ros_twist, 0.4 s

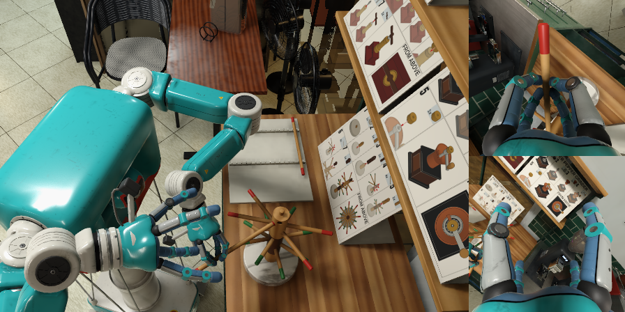R 422 -204 1489, 78 58 -24, 58 -81 -8, 126, tips 0 -73 123, 72 0 123, 0 72 123, -72 0 123. L 397 -85 1112, 49 -37 -79, -87 -18 -45, 13, tips 0 12 123, 15 0 123, 0 -14 122, -13 0 122. Base. Camera 543 -460 2054, -17 59 -79, 95 31 2

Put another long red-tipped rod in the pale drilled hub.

right_twist: {linear: {x: 0.000, y: 0.000, z: 0.000}, angular: {x: 0.00, y: 0.00, z: 0.00}}
right_gripper: {position: 0.126}
right_thumb: {thumb_x: 0.000, thumb_y: 0.000, thumb_z: 0.000}
right_index: {index_x: 0.000, index_y: 0.000, index_z: 0.000}
right_middle: {middle_x: 0.000, middle_y: 0.000, middle_z: 0.000}
right_ring: {ring_x: 0.000, ring_y: 0.000, ring_z: 0.000}
left_twist: {linear: {x: 0.014, y: 0.016, z: 0.000}, angular: {x: 0.00, y: 0.00, z: 0.00}}
left_gripper: {position: 0.000}
left_thumb: {thumb_x: 0.000, thumb_y: 0.000, thumb_z: 0.002}
left_index: {index_x: 0.000, index_y: 0.000, index_z: 0.000}
left_middle: {middle_x: 0.000, middle_y: 0.000, middle_z: 0.000}
left_ring: {ring_x: 0.000, ring_y: 0.000, ring_z: 0.000}
cmd_vel: {linear: {x: 0.000, y: 0.000}, angular: {z: 0.000}}
